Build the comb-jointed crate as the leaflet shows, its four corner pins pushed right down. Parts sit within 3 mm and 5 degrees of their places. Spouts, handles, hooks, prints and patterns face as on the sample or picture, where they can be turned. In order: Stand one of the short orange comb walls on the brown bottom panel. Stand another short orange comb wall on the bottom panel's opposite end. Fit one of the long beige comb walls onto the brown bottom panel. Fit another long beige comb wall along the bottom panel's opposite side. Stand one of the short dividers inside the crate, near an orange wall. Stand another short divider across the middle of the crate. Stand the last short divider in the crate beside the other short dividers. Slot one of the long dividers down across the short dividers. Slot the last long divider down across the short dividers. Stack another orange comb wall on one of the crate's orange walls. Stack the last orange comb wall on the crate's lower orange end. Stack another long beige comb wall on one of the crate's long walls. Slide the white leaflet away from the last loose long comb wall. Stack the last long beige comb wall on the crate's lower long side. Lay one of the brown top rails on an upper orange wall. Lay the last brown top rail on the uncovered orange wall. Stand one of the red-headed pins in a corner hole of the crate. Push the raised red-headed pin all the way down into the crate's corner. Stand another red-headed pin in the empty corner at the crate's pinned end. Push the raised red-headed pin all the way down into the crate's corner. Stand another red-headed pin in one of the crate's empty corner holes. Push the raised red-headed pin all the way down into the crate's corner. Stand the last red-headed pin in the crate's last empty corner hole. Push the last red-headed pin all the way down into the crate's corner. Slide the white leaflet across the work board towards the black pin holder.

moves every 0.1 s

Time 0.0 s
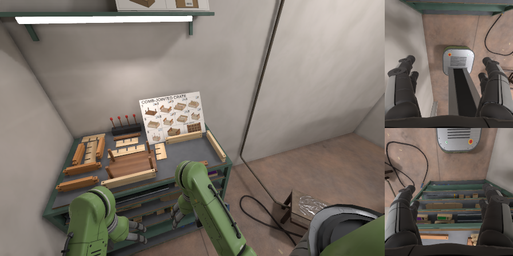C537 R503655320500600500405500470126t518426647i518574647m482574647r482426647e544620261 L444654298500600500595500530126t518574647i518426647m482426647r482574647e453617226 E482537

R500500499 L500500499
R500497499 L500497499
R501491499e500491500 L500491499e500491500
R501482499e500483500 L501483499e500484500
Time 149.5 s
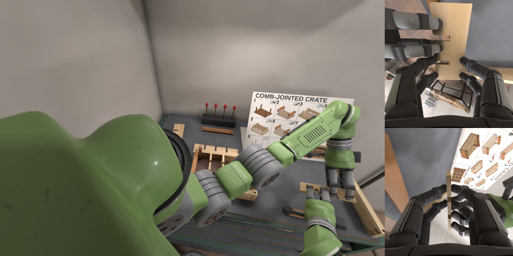C544 R611632308556538573486417554002t518492646i518510646m482510646r482491646e543645202 L626625309515582445556539573042t518528645i518470645m482470646r482531646e549592311 E556544

Lt500514501i500488501m500488501r500511501
Lt500515501i500486501m500486501r500513501
Lt500507501m500491501r500509501
Lt500502500i500497500m500497500r500503500
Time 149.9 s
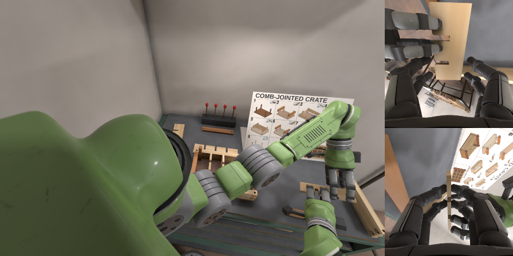C544 R611632308556538573486417554002t518492646i518510646m482509646r482491646e543645202 L626625309515582445556539573069t518542646i518457646m482458647r482542647e549592311 E556544

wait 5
L499497501
L500493502
L501489503
L501487504
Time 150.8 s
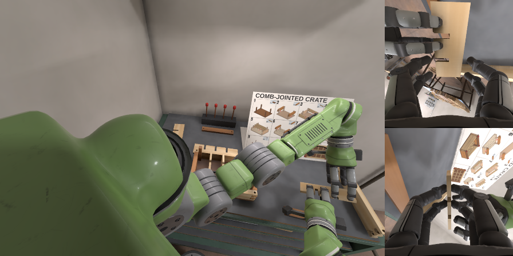C544 R611632308556538573486417554002t518492646i518510646m482509646r482491646e543645202 L626623310515582445556539573069t518542646i518457646m482458647r482542647e549590311 E556544

L501486505
L500486505500499500500
L498491505501498500500
L495497506502496501500
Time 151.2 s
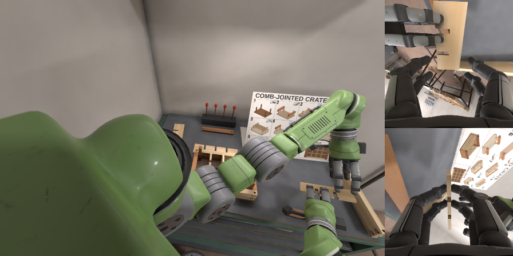C544 R611632308556538573486417554002t518492646i518510646m482509646r482491646e543645202 L627618312516582446555538574069t518542646i518457646m482458647r482542647e550586313 E556544

L490500509504492502500
L486500514506488502500
R499499500 L484501518507485503500
L482501520508483504500
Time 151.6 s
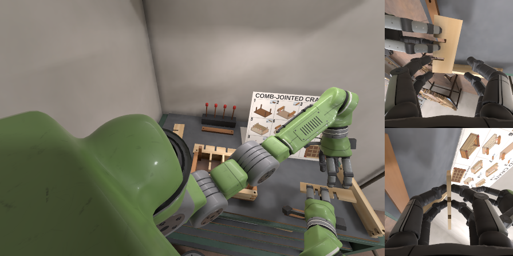C544 R610632308556538573486417554002t518492646i518510646m482509646r482491646e543645202 L623618317521586453544534583069t518542646i518457646m482458647r482542647e545590312 E556544

L481502521508483505500
L481502521508483505500
L481502521507483506500
Re501501501 L480502521507483507500e488498498
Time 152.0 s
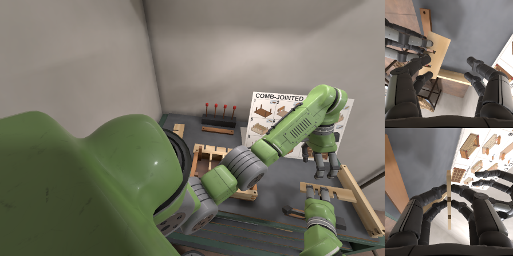C544 R611632308556538573486417554002t518492646i518510646m482509646r482491646e543645202 L615620329525593471515525595069t518542646i518457646m482458647r482542647e539594311 E556544

R498498503499499501500e501502501 L478502522507483507500e487494497
R495497507497497502500e502500505 L476502523506483507500e487492498
R492494514494493503500 L474502524506483508500
R489492521492490505500 L472502524505483508500
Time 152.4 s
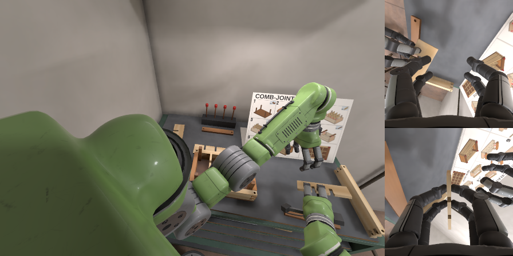C544 R609632311553541574486418556002t518492646i518510646m482509646r482491646e545644206 L606621338522596484492518598069t518542646i518457646m482458647r482542647e533592310 E556544

R486490526490487506500 L467502527505483508500
R483489528489486506500 L462502529504483509500
R482487527489485505500i500480490 L458503530503484509500
R482487526488485505500 L455502531503486508500
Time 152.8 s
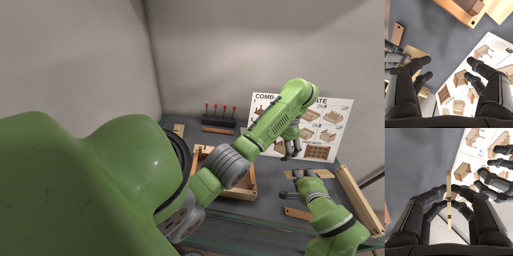C544 R602628323533558575479427565002t518492646i518510646m482509646r482491646e553638221 L589623352511599495463508592069t518542646i518457646m482458647r482542647e526591311 E556544

R482488524488485504500 L454502532502489506500
R481488522487485504500 L454503533502491505500
R480489520487485503500 L454505534501492505500
R479488518487485503500 L454506534501494504500
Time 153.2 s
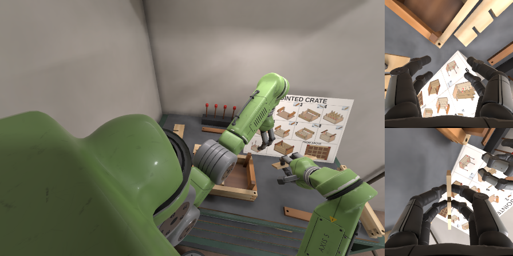C544 R594624333513572568468438572002t518492646i518510646m482509646r482491646e560628237 L570625366504600499449503586069t518542646i518457646m482458647r482542647e518590314 E556544

R479488514487485502500 L455506533501495503500
R478487511487485501500 L455508532501497503500
R476488509488486500500 L454508530500498502500
R475489506487486499500 L452508528
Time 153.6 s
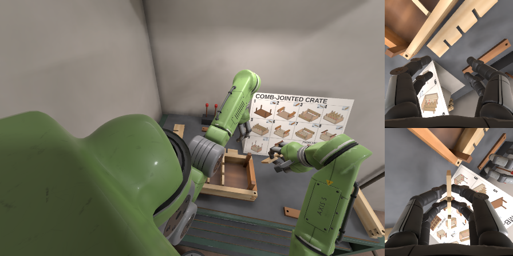C544 R584620339499584554453451574002t518492646i518510646m482509646r482491646e562616249 L551628381501600499445501583069t518542646i518457646m482458647r482542647e511591319 E556544

R474489503487485499500 L450508526501499501500
R474488501487485498500 L449509523
R473489498488485497500 L448508519
R472489495488485497500 L448507516
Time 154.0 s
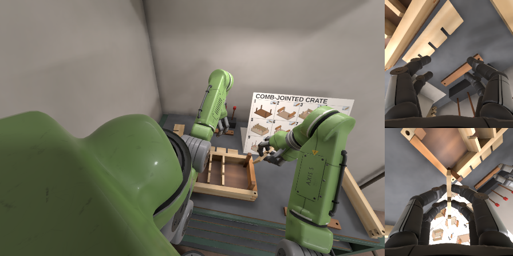C544 R573616339491593536436467570002t518492646i518510646m482509646r482491646e559602256 L529632391501600500444501583069t518542646i518457646m482458647r482542647e502593322 E556544

R471490493488486496500 L451507513
R471490491488486495500 L457506510
R470492489488485495500 L469504506
R469495488488485494500 L480502503
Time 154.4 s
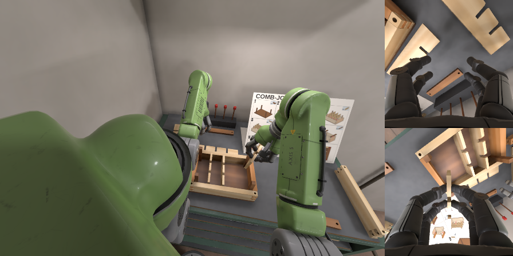C544 R562612337491598520423481561002t518492646i518510646m482509646r482491646e553588259 L513635396501600500444501583069t518542646i518457646m482458647r482542647e496594324 E556544

R469500486489485493500 L490501500
R470505486490486493500
R478520489492490495500
R488531494495495498500
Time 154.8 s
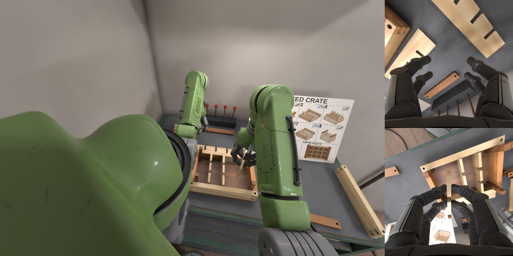C544 R550614331499600503411497545002t518492646i518510646m482509646r482491646e545582258 L509636397500600500444500583069t518542646i518457646m482458647r482542647e495594324 E556544

R496531496498498499500
R499520498
R499510498
hold
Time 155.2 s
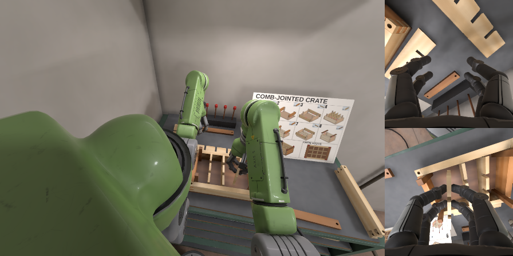C544 R548625330500600500409500542002t518492646i518510646m482509646r482491646e544589257 L509636397500600500444500583069t518542646i518457646m482458647r482542647e495594324 E556544

hold
hold
hold
hold
R501499498 L501498498
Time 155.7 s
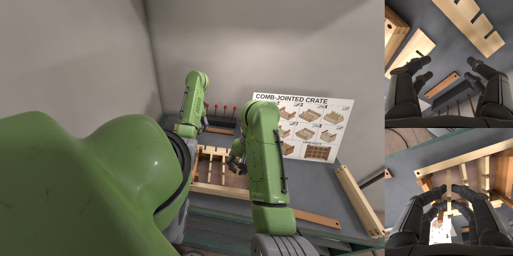C544 R548625330500600500409500542002t518492646i518510646m482509646r482491646e544589258 L509636397500600500444500583069t518542646i518457646m482458647r482542647e495595324 E556544

L501498497
Rt500516492i500481491m500476487
R500499498 L500499498
hold
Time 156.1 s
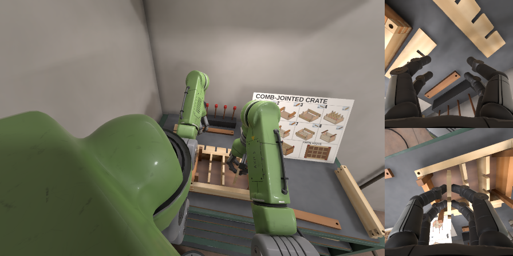C544 R548625330500600500409500542002t518492646i518510646m482509646r482491646e544589257 L510635397500600500444500583069t518542646i518457646m482458647r482542647e495594324 E556544

hold
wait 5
R499503498500499500500
R498508498
R499512498500499501500e500508499
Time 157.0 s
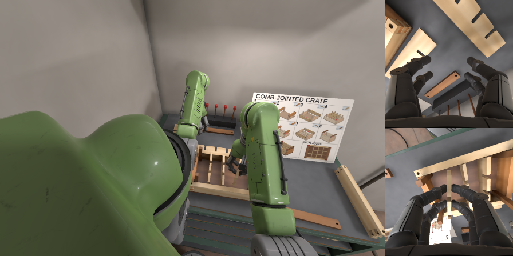C544 R548627330500600500409500541002t518492646i518510646m482509646r482491646e544591257 L510635397500600500444500583069t518542646i518457646m482458647r482542647e495594324 E556544

R499514498501498501500e500507498
R501516497501495500500e500506497
R502516497500491500500e500507498
R503515497500488500500e501507498
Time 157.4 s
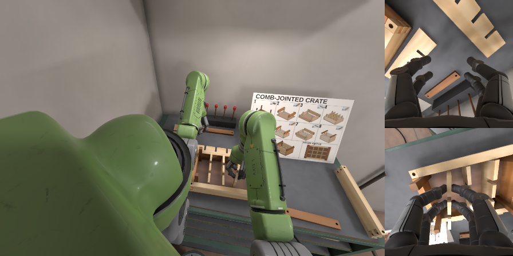C544 R548634330499600500406499534002t518492646i518510646m482509646r482491646e544594256 L510636397500600500444500583069t518542646i518457646m482458647r482542647e495595324 E556544

R503514498501486500500e501507498
R503512498501487500500
R502510498500490500500
R501507498
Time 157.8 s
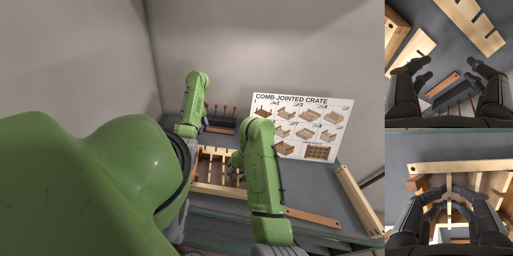C544 R549639330499600500402499518002t518492646i518510646m482509646r482491646e545596255 L510635397500600500444500583069t518542646i518457646m482458647r482542647e495594324 E556544

R500504498
R500502498
R500501498
R500501498
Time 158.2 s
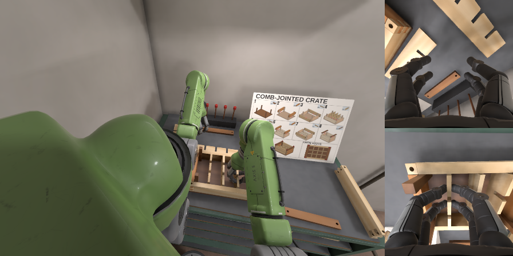C544 R549641330499600500401499516002t518492646i518510646m482509646r482491646e545597254 L510635397500600500444500583069t518542646i518457646m482458647r482542647e495594324 E556544

hold
hold
R500500499500499500500t500508497i500490496m500487495r500512495
Rt501500500i500499500m500499500r500501500
Rt500499500i500501500m500501500r500499500
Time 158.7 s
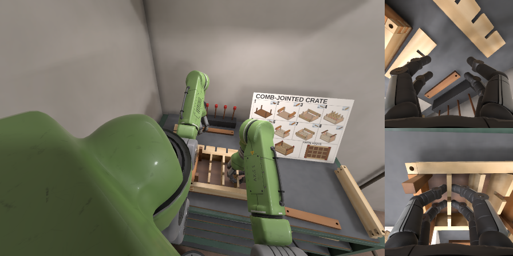C544 R550641330499600500401499515005t519491646i518511647m482511647r482490647e545597255 L510635397500600500444500583069t518542646i518457646m482458647r482542647e495594324 E556544

R499500498t500499500i500501500m500501500r500499500
Rt500498499i500502499m500502499r500499499
Rt500497499i500502499m500502499r500498499
Rt500497500i500503500m500503500r500497500
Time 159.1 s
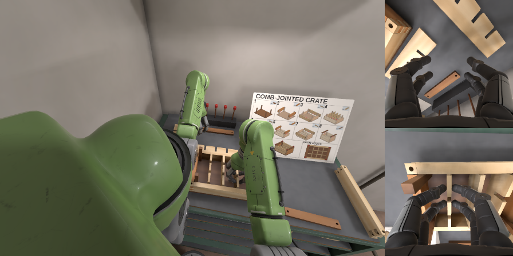C544 R549641330499600500401499515010t519488646i518514646m482513646r482488646e545597254 L510635397500600500444500583069t518542646i518457646m482458647r482542647e495594324 E556544

Ri500502500r500497500
Rt500498500r500497500
Rt500498500
Rm500501500
Rt500499501i500500501
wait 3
R500498499 L500498498
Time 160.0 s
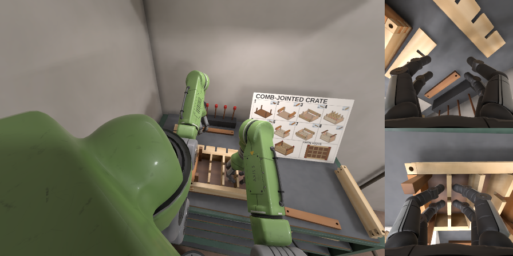C544 R549641330499600500401499515015t519485647i518515647m482515646r482485646e545597254 L510635397500600500444500583069t518542646i518457646m482458647r482542647e495594324 E556544

R500493499e500494501 L500493498e500494502
R500487498e500487501 L500487499e500487502
R500481498e500481500 L499480499e500481502
R500476498e500478501 L499475498e500478502
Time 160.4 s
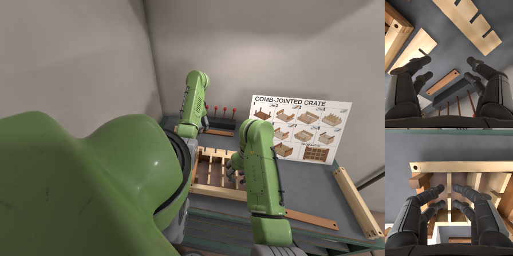C544 R549641330499600500401499515015t519485647i518515647m482515646r482485646e545596254 L510635397500600500444500583069t518542646i518457646m482458647r482542647e495593324 E556544

R500471498e500474502 L500470498e500474502
R500473498e500475501 L500473498e500475502
R499477498e500477501 L500477498e500478502
R499479498e500479501 L500479499e500480502
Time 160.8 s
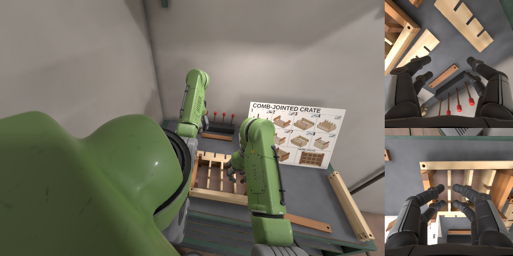C544 R550640330499600500401499515015t519485647i518515647m482515646r482485646e545596254 L510634397500600500444500583069t518542646i518457646m482458647r482542647e495593324 E556544

R499478499e500479502 L499478499e500479502
R500478499e500479502 L499477498e500479502
R500480498e500480501 L499479498e500480502
R500480498e500480501 L500479498e500480502
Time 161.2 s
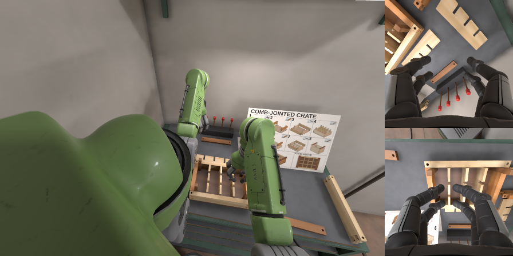C544 R549639330499600500401499515015t519485647i518515647m482515646r482485646e545596254 L510634397500600500444500583069t518542646i518457646m482458647r482542647e495593324 E556544

R500480498e500480501 L500480498e500480502
R500479498e500479501 L500479498e500480502
R499479498e500480501 L500479498e500480502
R499480499e500480501 L500479499e500481502
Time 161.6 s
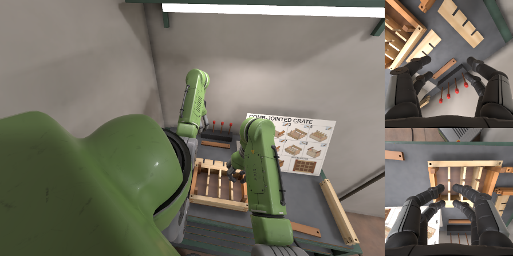C544 R549639329499600500401499515015t519485647i518515647m482515646r482485646e545596254 L510634397500600500444500583069t518542646i518457646m482458647r482542647e495593324 E556544

R500480499e500480501 L499480499e500481502
R500483498e500482501 L499482498e500483502
R500488498e499487500 L500488498e500487501
Re499494500 L500495498e500494501
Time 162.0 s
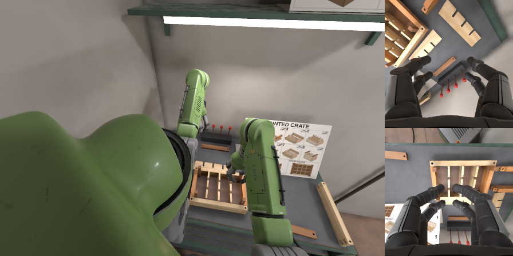C544 R549640330499600500401499515015t519485647i518515647m482515646r482485646e545596254 L510634397500600500444500583069t518542646i518457646m482458647r482542647e495593324 E556544

Re499498501 Le500498501
hold
hold
hold
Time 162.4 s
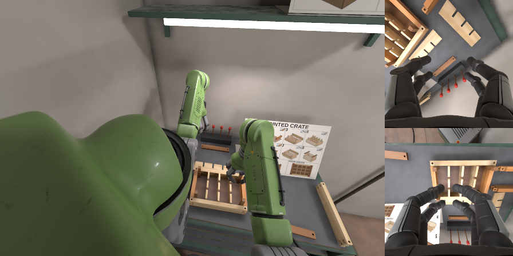C544 R549641330499600500401499515015t519485647i518515647m482515646r482485646e545597254 L510635397500600500444500583069t518542646i518457646m482458647r482542647e495594323 E556544

R503499494500501500500 L504495495502501500500
R508500489 L511491492503503499500
R516501482501502499500 L520485487506505498500
R522502477501503499500 L528480483509507498500
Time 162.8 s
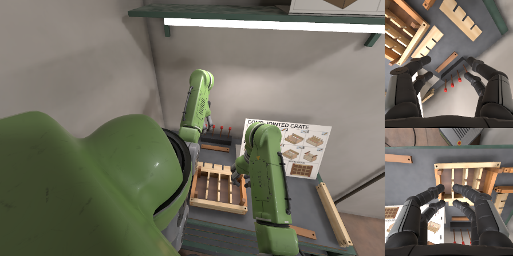C544 R554641325500600501402500518015t519485647i518515647m482515646r482485646e546598250 L516631393502600507448496586069t518542646i518457646m482458647r482542647e496594319 E556544

R524503474500503500500 L536475479511510497500
R523503475499503500500 L540472478512511496500
R518503481 L542472477512512495500
R511502488500502499500 L541473478512512494500
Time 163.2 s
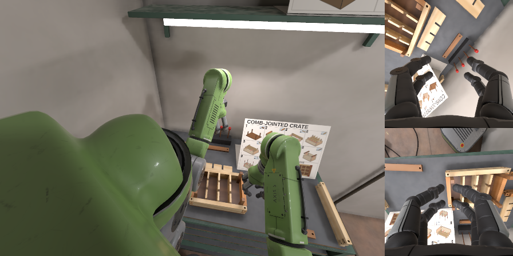C544 R562643317500600501402500521015t519485647i518515647m482515646r482485646e549601244 L531621387509597522460484590069t518542646i518457646m482458647r482542647e499599312 E556544

R504500494 L541473479512511494500
R501499497 L540472478512511493500
L541472477511512493500
R500499498 L541472477511512492500
